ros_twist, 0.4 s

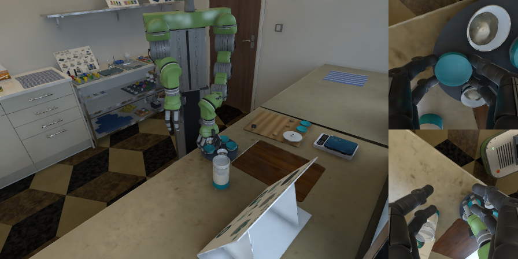R 561 -216 235, -1 0 -100, -92 40 1, 57, tips 18 -37 146, 18 36 147, -18 36 147, -18 -36 147. L 536 -52 43, 0 0 -100, -23 97 0, 45, tips 20 30 146, 18 -31 146, -18 -30 146, -18 31 146. Base. Camera 1434 -332 759, -82 19 -54, 25 97 -5

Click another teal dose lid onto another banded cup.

right_twist: {linear: {x: 0.000, y: 0.000, z: 0.000}, angular: {x: 0.00, y: 0.00, z: 0.00}}
right_gripper: {position: 0.057}
right_thumb: {thumb_x: 0.000, thumb_y: 0.000, thumb_z: 0.000}
right_index: {index_x: 0.000, index_y: 0.000, index_z: 0.000}
right_middle: {middle_x: 0.000, middle_y: 0.000, middle_z: 0.000}
right_ring: {ring_x: 0.000, ring_y: 0.000, ring_z: 0.000}
left_twist: {linear: {x: 0.000, y: 0.000, z: 0.000}, angular: {x: 0.00, y: 0.00, z: 0.00}}
left_gripper: {position: 0.051}
left_thumb: {thumb_x: 0.001, thumb_y: 0.009, thumb_z: 0.000}
left_index: {index_x: 0.000, index_y: -0.008, index_z: 0.001}
left_middle: {middle_x: 0.000, middle_y: -0.008, middle_z: 0.000}
left_ring: {ring_x: 0.000, ring_y: 0.007, ring_z: 0.001}
cmd_vel: {linear: {x: 0.000, y: 0.000}, angular: {z: 0.000}}
